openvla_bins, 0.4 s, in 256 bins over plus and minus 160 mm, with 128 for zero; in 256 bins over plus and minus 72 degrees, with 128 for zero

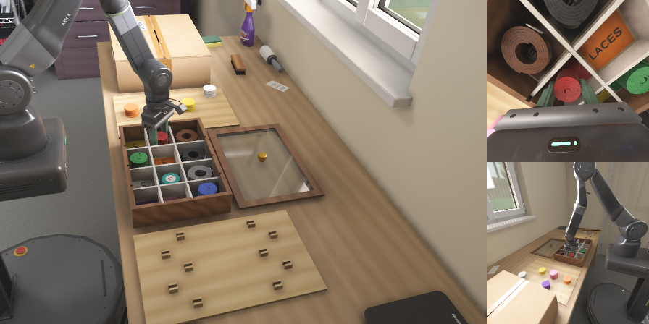R -266 -71 1367, -8 79 61, -40 54 -74, 47. Base. Camera 853, 8 -78 -62

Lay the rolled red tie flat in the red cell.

129 128 129 128 128 128 135 128 128 128
